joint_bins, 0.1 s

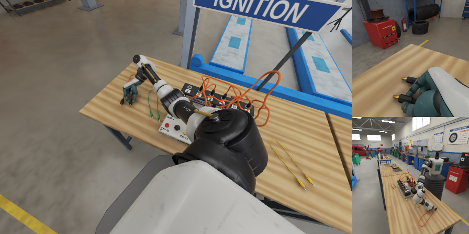R joints 47 25 54 71 -98 -30, 544 -279 14, -40 51 -76, 79 61 0, 3, tips 16 33 124, 16 58 125, 7 44 69, -10 40 61, -21 39 55. Torso joints 295. Base. Head -52 55. Camera 71 -61 580, 29 -45 -85, -79 -61 6

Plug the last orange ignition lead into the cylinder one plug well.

127 129 133 129 127 132 0 128 129 127 128 127 127 128 128 127 128 129 127 127 128 127 128 128 128 128 128 128
